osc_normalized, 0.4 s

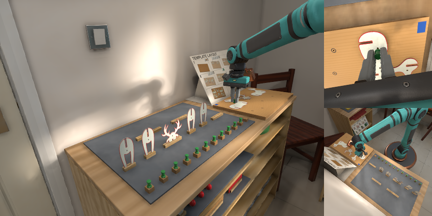R 679 -170 53, 0 0 -100, 94 35 0, 11. Base. Camera 47 573 377, 83 -43 -35, -48 -88 -6

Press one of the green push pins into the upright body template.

[-0.003, -0.006, -0.049, 0.000, 0.000, 0.000, 1.00, 0.000, 0.000, 0.000]
